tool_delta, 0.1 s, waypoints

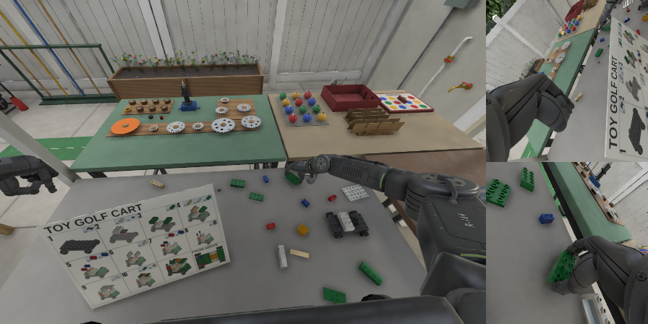R 234 648 467, 1 100 -1, -67 1 74, 57, tips 13 6 105, 21 75 106, 6 76 105, -8 33 49, -18 33 44. L -442 339 212, 0 100 0, -51 0 -86, 0, tips 18 -37 67, 15 -40 105, 5 -37 63, -8 -34 56, -19 -32 50. Base. Head -4 49. Camera 1432, 0 75 66, 100 0 0

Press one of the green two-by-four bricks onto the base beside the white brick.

R490463462500500515485t503538491i498480499m499479496r500501499l500501499 L500500500500500501500t501499501i500500500m500500500r500500500l500500501 B500500500
